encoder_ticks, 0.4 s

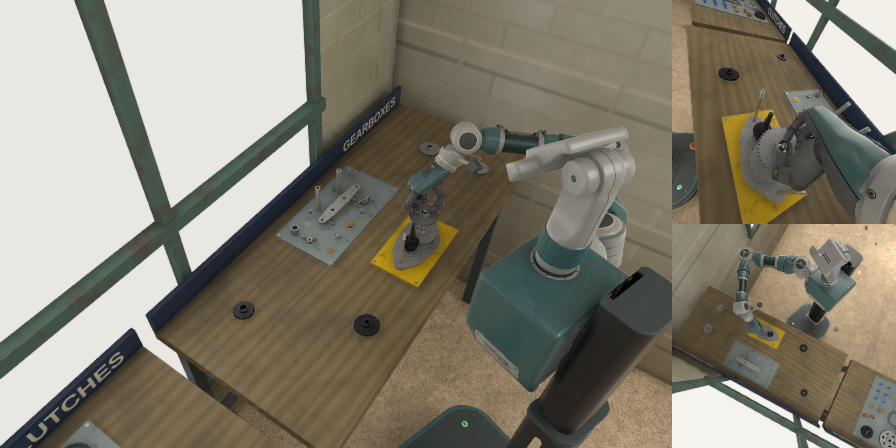R joints 73 62 -74 110 108 -62 -20, 453 -119 109, -22 10 -97, 41 91 0, 12, tips 17 28 107, 17 65 108, 7 45 62, -10 42 56, -22 42 51. Torso joints 649. Base. Camera -183 626 1091, 55 -40 -73, -59 -81 0
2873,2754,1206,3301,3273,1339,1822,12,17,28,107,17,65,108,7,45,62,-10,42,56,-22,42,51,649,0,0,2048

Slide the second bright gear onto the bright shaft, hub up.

2825,2749,1192,3288,3246,1379,1792,0,18,40,101,20,51,102,7,45,62,-10,42,56,-21,41,51,649,0,0,2048
